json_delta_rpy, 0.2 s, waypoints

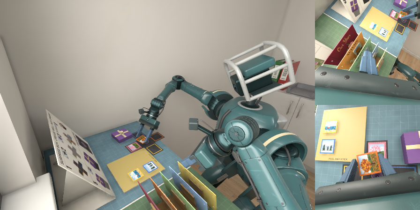R 508 -170 63, 46 39 -80, 65 -76 0, 55. L 407 226 245, 42 -41 -81, -70 -71 -1, 0. Base. Camera 576 591 624, -18 -89 -42, -98 18 3

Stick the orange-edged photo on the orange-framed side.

{"right": {"position": {"x": -17.3, "y": -19.3, "z": -0.9}, "rotation": {"roll": -0.3, "pitch": 0.4, "yaw": 16.5}, "grip": 0.47}, "left": {"position": {"x": 0.3, "y": -0.2, "z": -0.1}}, "base": {"forward": 0.0, "left": -0.1, "turn_left": 0.0}}
